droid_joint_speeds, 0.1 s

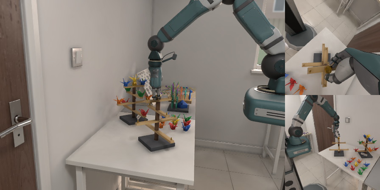R joints -11 30 101 48 -93, 537 61 271, 15 -58 -80, -20 77 -60, 32, tips 15 23 124, 23 70 125, 6 70 126. Torso joints 715. Base. Camera 108 1005 506, 47 -85 -23, -87 -49 3

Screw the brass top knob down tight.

[0.02, -0.14, 0.22, 0.09, -2.18, 0.67, 0.000, 0.000, 0.000, 0.000, 0.000, 0.000, 0.000, 0.000, 0.000, 0.000, 0.000, 0.000, 0.00]
